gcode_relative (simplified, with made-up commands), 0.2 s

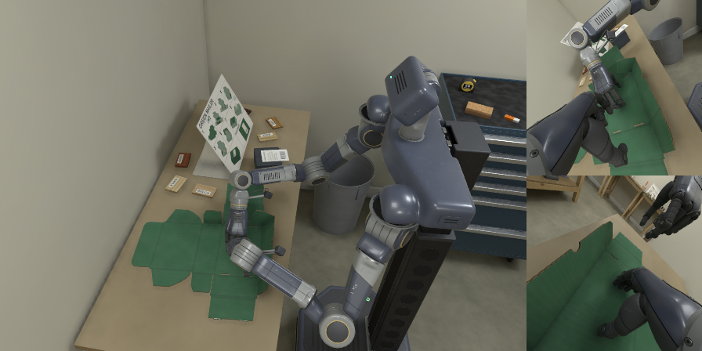R 500 -4 17, 1 1 -100, -4 100 1, 81, tips 15 -1 125, 21 95 126, 4 94 126, -13 96 122, -28 96 106. L 467 153 115, 3 -3 -100, -27 96 -4, 40, tips 15 -8 119, 15 -82 116, 6 -44 75, -9 -40 67, -22 -39 60. Base. Camera 350 957 1241, 6 -73 -68, -99 -10 2

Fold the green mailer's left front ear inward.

T1 G91 G1 X0.0 Y0.0 Z0.0 A0.0 B0.0 C0.0 S81.4
T1 M100 (middle) 0.9 -1.4 -0.5
T2 G91 G1 X-11.5 Y2.7 Z-4.3 A-1.4 B-0.8 C8.8 S31.7
T2 M100 (thumb) 0.5 -3.2 -4.3
